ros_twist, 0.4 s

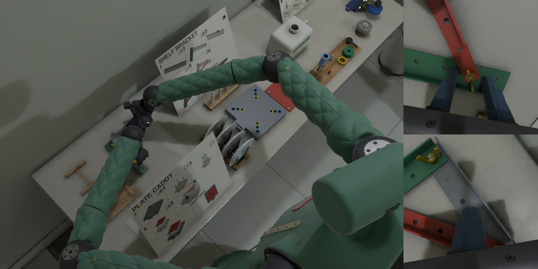R 884 -38 18, 16 51 -85, 95 -31 0, 0. L 754 55 37, 0 0 -100, -99 -15 0, 37. Base. Camera 202 462 1649, 24 -38 -89, -72 -69 10

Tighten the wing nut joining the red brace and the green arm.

right_twist: {linear: {x: 0.000, y: 0.000, z: 0.000}, angular: {x: 0.00, y: 0.00, z: 0.00}}
right_gripper: {position: 0.000}
left_twist: {linear: {x: 0.001, y: -0.001, z: -0.001}, angular: {x: 0.00, y: 0.01, z: 0.00}}
left_gripper: {position: 0.000}
cmd_vel: {linear: {x: 0.000, y: 0.000}, angular: {z: 0.000}}
